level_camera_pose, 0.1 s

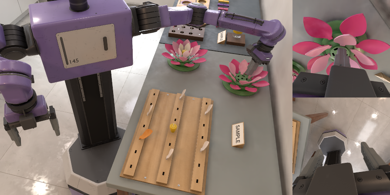R -298 606 462, 0 100 0, -94 0 -35, 94. L 480 778 957, -22 97 -7, 28 -1 -96, 0. Base. Camera 840, 1 70 71, 100 -1 0
R425652366500600500406500465094 L620695489478597493528499404000 B500500500

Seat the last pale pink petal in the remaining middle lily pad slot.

hold
